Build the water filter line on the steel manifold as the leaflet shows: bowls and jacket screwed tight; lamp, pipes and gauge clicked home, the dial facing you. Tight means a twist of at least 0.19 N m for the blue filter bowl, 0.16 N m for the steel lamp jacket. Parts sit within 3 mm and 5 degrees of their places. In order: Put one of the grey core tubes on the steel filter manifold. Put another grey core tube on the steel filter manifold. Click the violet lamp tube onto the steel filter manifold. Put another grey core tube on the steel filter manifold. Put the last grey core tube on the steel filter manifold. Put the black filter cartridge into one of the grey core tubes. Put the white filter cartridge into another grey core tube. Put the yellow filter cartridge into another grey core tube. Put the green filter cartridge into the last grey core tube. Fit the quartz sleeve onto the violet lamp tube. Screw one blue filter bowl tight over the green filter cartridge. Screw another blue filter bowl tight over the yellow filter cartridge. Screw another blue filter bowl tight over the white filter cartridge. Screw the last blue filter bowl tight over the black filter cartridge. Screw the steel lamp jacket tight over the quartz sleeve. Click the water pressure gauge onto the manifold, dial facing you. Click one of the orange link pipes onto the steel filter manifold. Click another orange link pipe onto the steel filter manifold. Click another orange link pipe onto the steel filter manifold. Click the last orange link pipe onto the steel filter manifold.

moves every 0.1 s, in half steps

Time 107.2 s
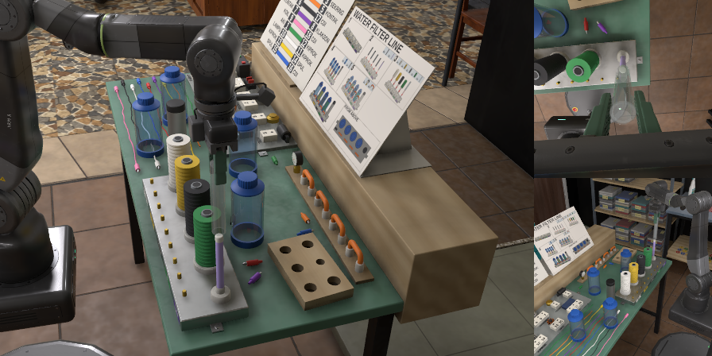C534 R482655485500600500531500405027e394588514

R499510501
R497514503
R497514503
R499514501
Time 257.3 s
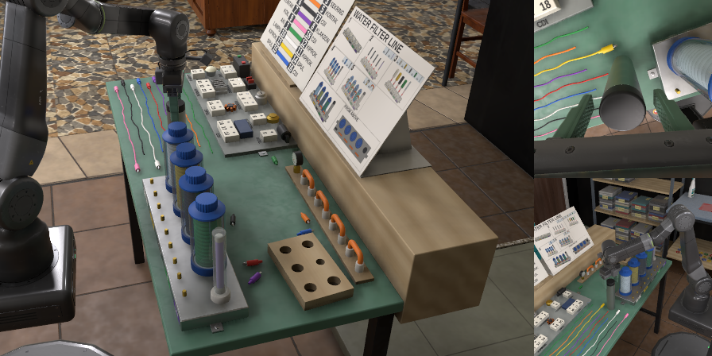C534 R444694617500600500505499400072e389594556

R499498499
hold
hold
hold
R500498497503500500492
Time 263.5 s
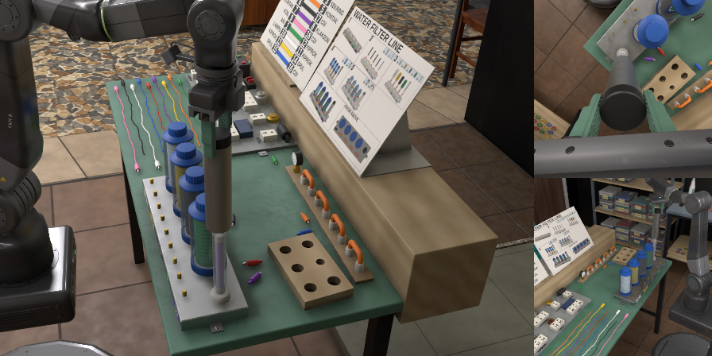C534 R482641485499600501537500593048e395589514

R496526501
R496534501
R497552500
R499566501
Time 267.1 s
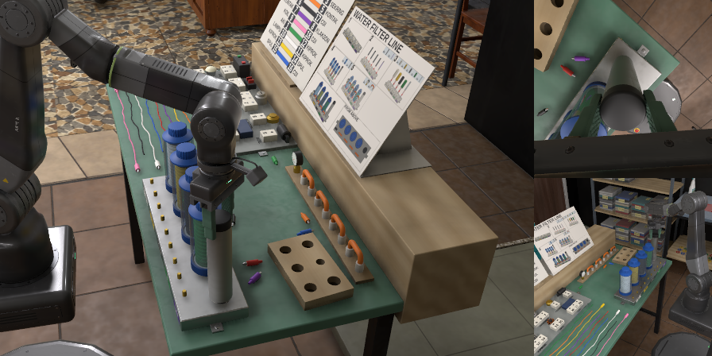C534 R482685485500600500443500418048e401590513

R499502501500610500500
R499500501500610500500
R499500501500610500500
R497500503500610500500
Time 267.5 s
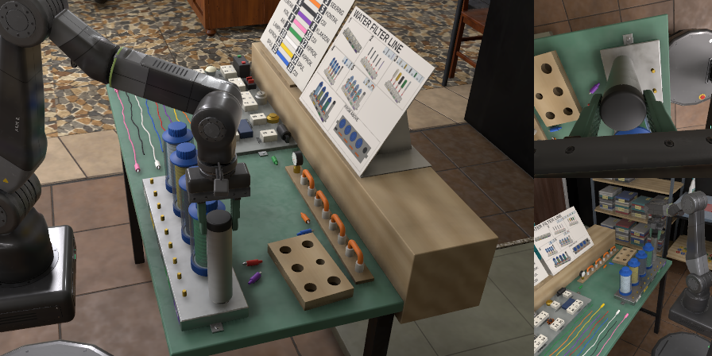C534 R482685485500600500401500487048e401591513

R497500503500608500500
R499500501500608500500
R499500501500610500500
R499500501500610500500
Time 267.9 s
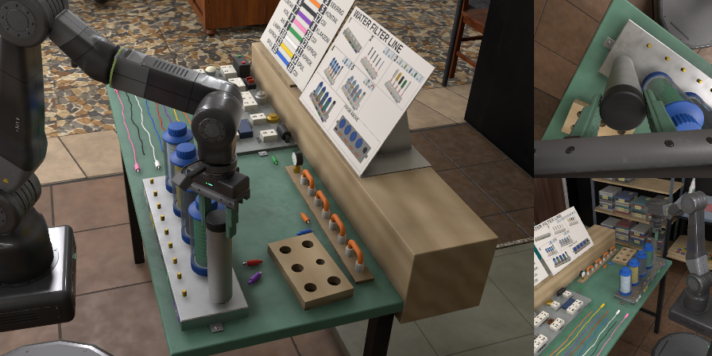C534 R482685485500600500424500565048e401591513

R499500501500608500500
R499500501500608500500
R499500501500602500500
R499500501500564500500
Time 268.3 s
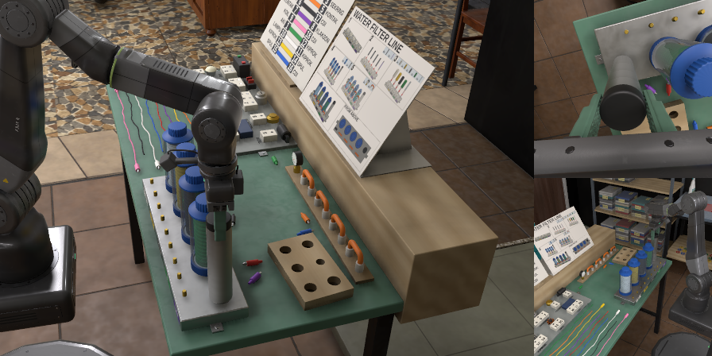C534 R482685485499600500489500599048e401591513

R499500501500522500500
hold
hold
R499502501500500500511
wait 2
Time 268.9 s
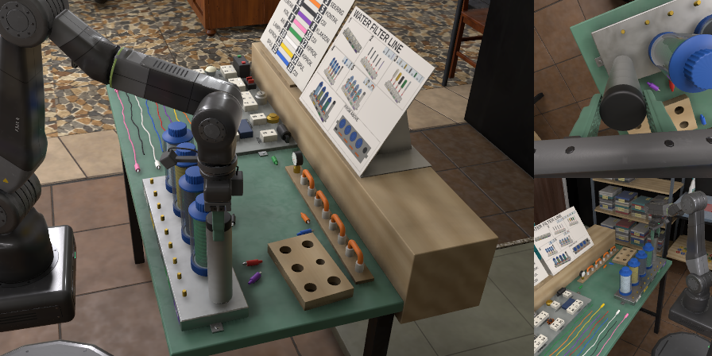C534 R482685485499600500494500600048e401591513

hold
R499500501
hold
R497498500500474500500
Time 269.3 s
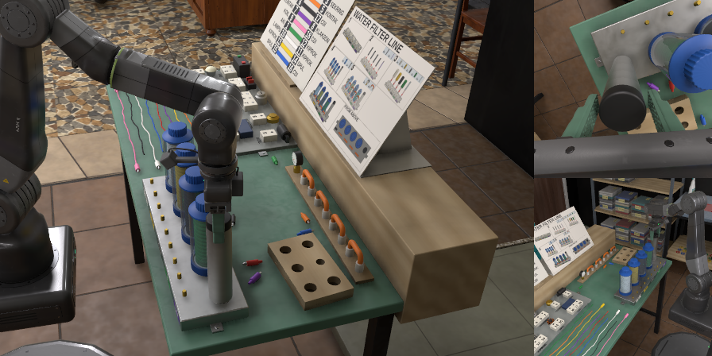C534 R482686485499600500491500600059e402591513

R497498500500430500500
R499498501500402500500
R499498501500392500500
R499498501500390500500
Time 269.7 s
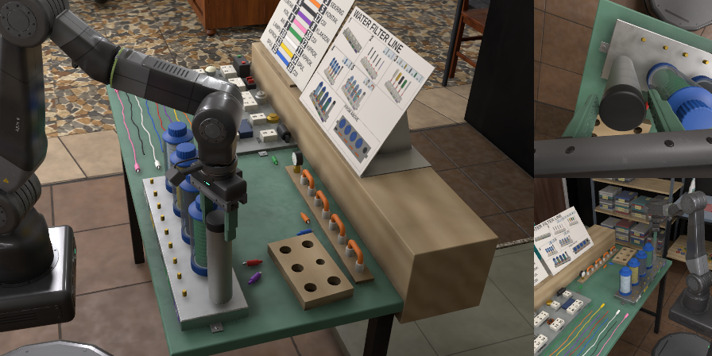C534 R482686485499600500426500567059e402591513

R499500501500390500500
R497500500500390500500
R497498500500390500500
R499498501500392500500
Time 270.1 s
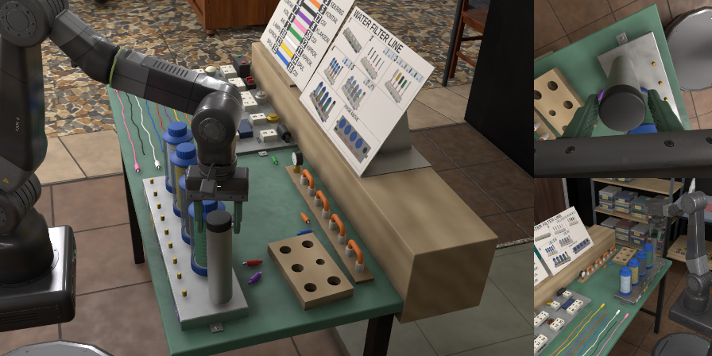C534 R482686485500600499400500490059e401591513

R499498501500392500500
R499498501500390500500
R499498501500390500500
R499498501500390500500
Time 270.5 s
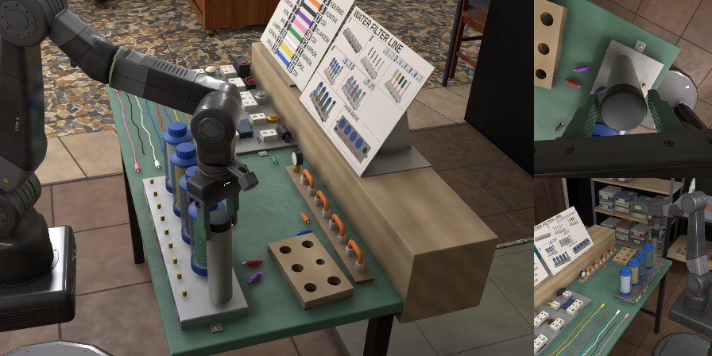C534 R482686486500600499441500420059e401590513

R499498501500390500500
R497498500500392500500
R497498500499392501500
R499500501499390501500
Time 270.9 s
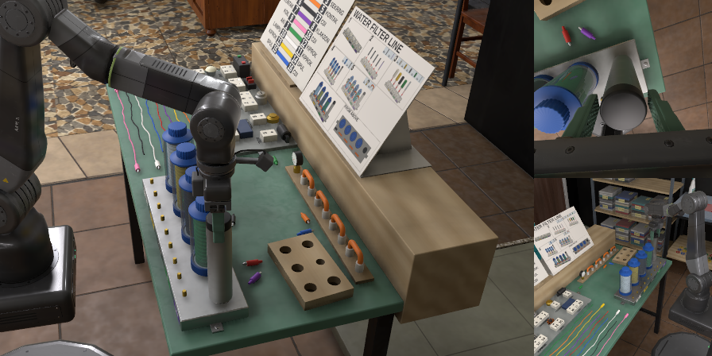C534 R482685486500600499520499402059e401590513

R499500501500390500500
R499498501500390500500
R497498500500390500500
R499498501500390500500
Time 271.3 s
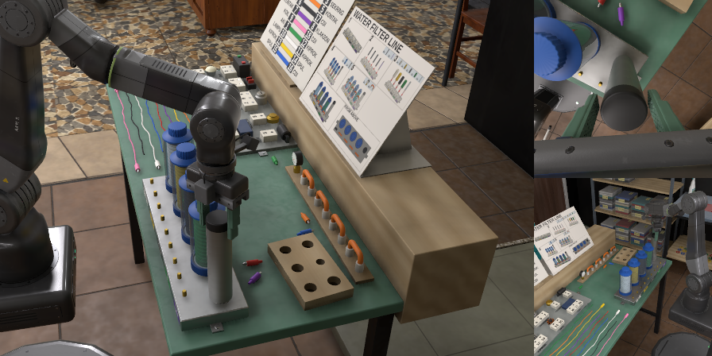C534 R482686485500600500586500449059e401590513

R499498501500392500500
R499498501500392500500
R497500500500390500500
R497500500500390500500
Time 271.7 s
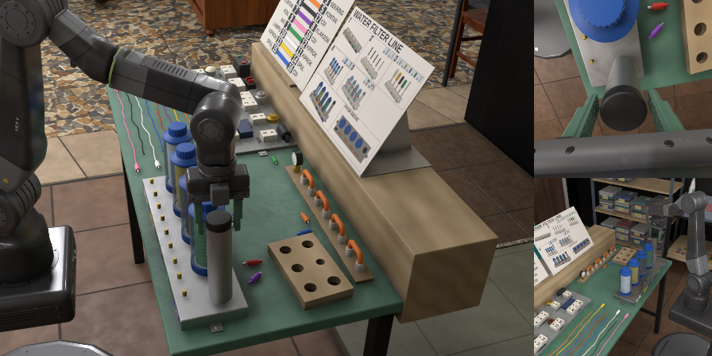C534 R482686486500600500595500530059e401590513

R499498501500390500500
R500498500500390500500
R499498501500392500500
R497500500500416500500
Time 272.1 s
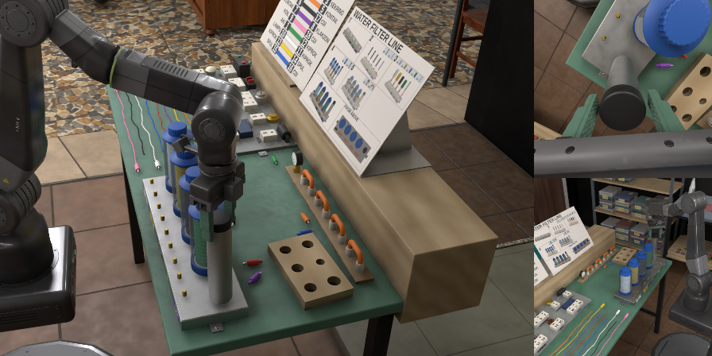C534 R482685486500600500544500590059e401591513

R497500500500460500500
hold
R499498501
R499498501499500499485
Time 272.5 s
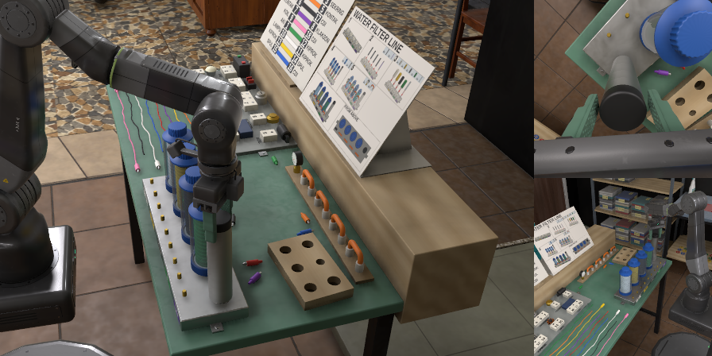C534 R482685485500600500535500594059e401591513

hold
R499498501500500500500
hold
hold
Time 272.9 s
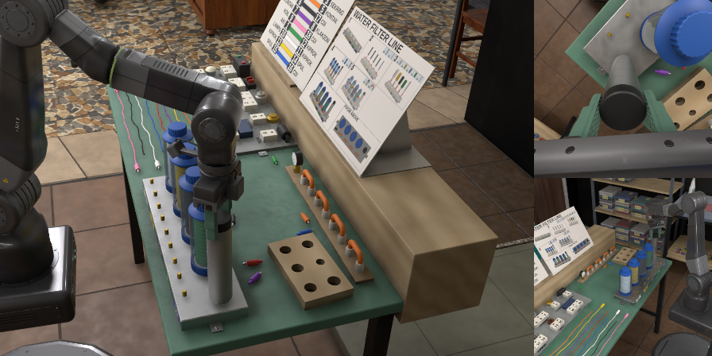C534 R482685485500600500535500594048e401591513

hold
R499500501500526500500
R499500501500570500495
R499500501500600500500
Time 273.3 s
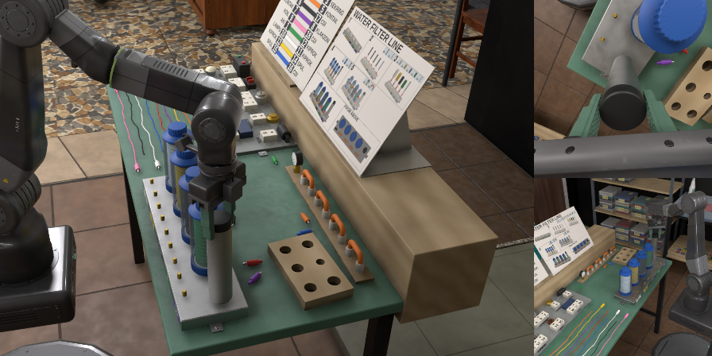C534 R482685485500600500565500576048e401591513

R499500501500608500500
R499500501500608500500
R499500501500608500500
R499500501500610500500
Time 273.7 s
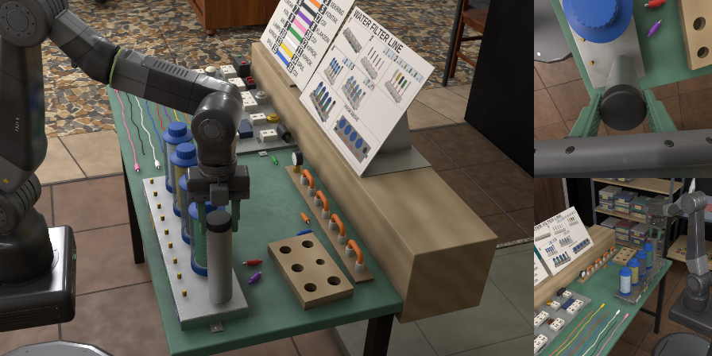C534 R482686485500600500600500503048e401591513

R499500501500610500500
R499500501500610500500
R499500501500610500500
R499500501500610500500
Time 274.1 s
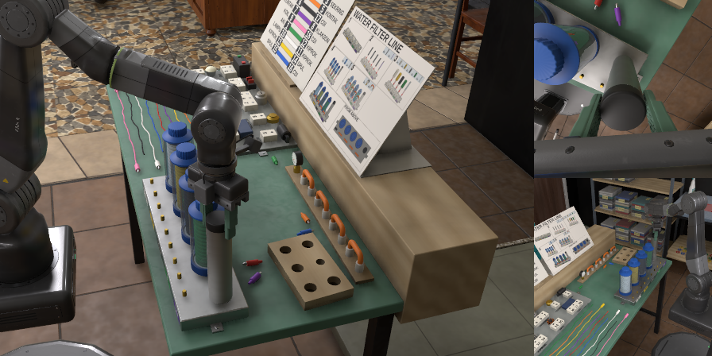C534 R482686485500600500569500428048e401591513

R499500501500610500500
R499500501500608500500
R499500501500608500500
R499500501500610500500
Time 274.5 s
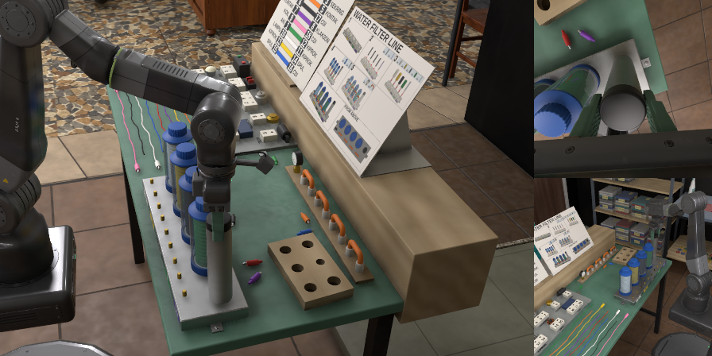C534 R482686485500600500493500400048e401591513

R499500501500610500500
R499500501500610500500
R499500501500610500500
R499500501500608500500
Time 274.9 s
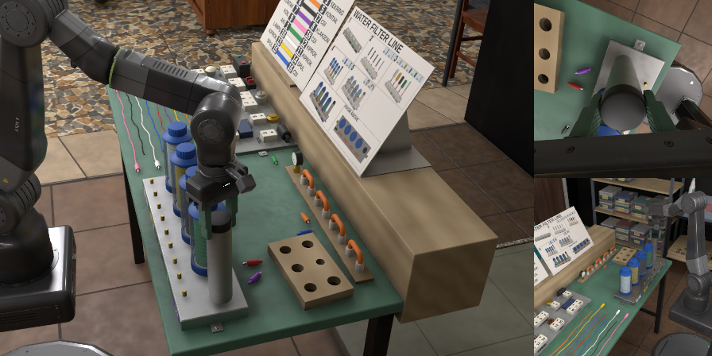C534 R482686485500600500421500439048e401591513

R499500501500608500500
R499500501500610500500
R499500501500610500500
R499500501500610500500
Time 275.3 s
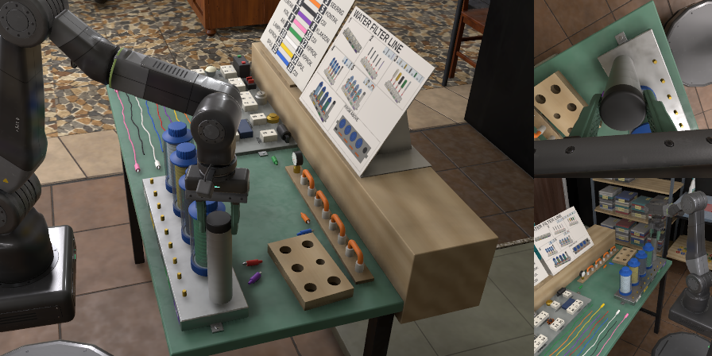C534 R482686485500600500401500517048e401591513

R499500501500610500500
R499500501500610500500
R499500501500608500500
R499500501500608500500
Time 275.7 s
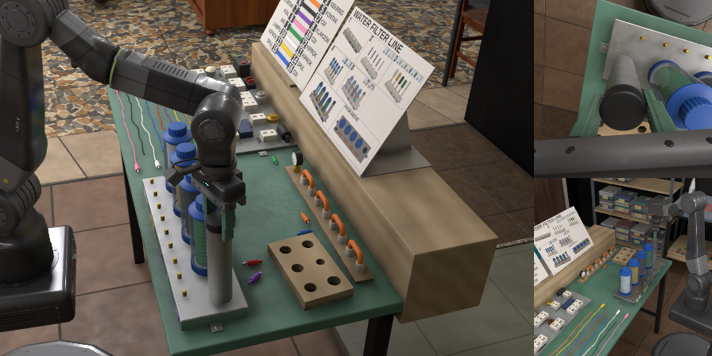C534 R482686485500600500446500584048e401591513

R499500501500610500500
R499500501500586500500
R499500501500540500500
hold
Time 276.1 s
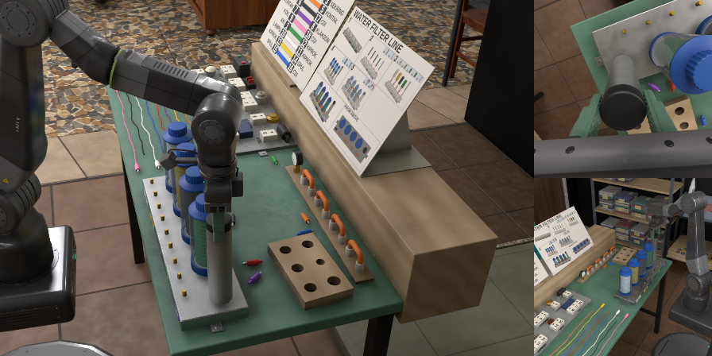C534 R482686485500600500493500600048e402591513

hold
R499500501500500500511
hold
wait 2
R499498501500492500500
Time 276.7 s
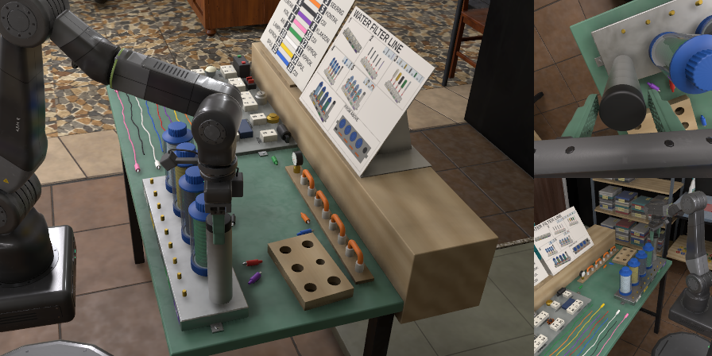C534 R482686485500600500493500600059e402591513

R497498500500454500500
R497498500500412500500
R499498501500394500500
R499498501500392500500
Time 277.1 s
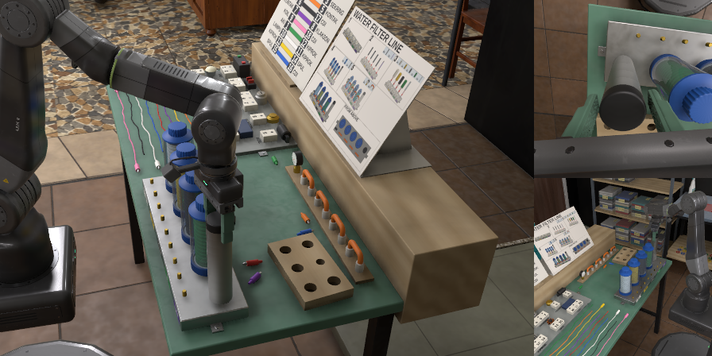C534 R482686485500600500441500581059e402591513

R499500501500390500500
R497500500500390500500
R497498500500390500500
R499498501500390500500
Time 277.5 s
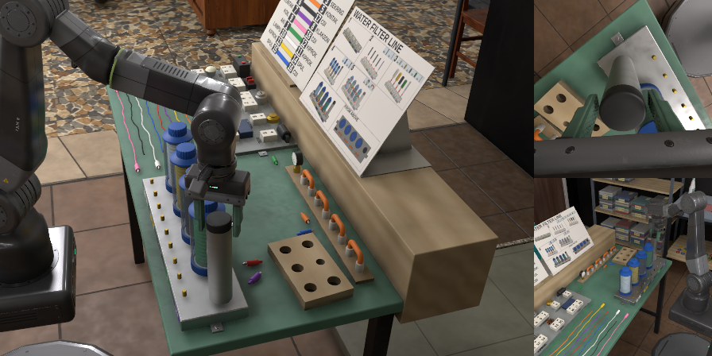C534 R482686485500600500401500511059e401591513

R499498501500392500500
R499498501500392500500
R499498501500390500500
R499500501500390500500
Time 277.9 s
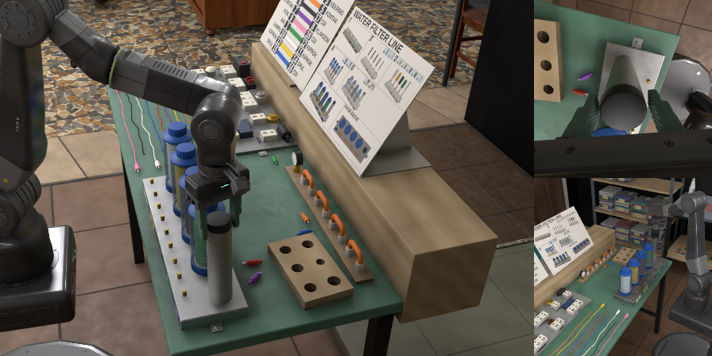C534 R482686486500600500425500433059e401591513

R497500500500390500500
R497498500500390500500
R499498501500392500500
R499498501500392500500
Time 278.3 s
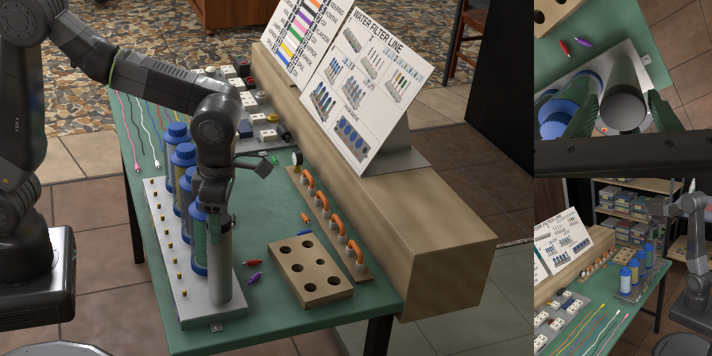C534 R482686485500600500499500400059e401591513

R499500501500390500500
R497500500500390500500
R497498500500390500500
R499498501500390500500
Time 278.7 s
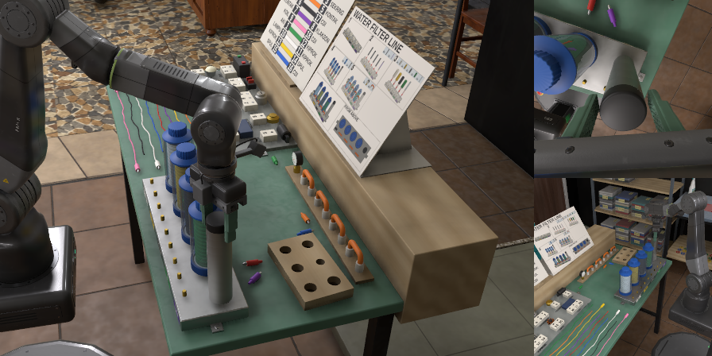C534 R482686485500600501574501433059e402591513

R499498501500392500500
R499500501499392499500
R497500500499390499500
R497498500500390500500
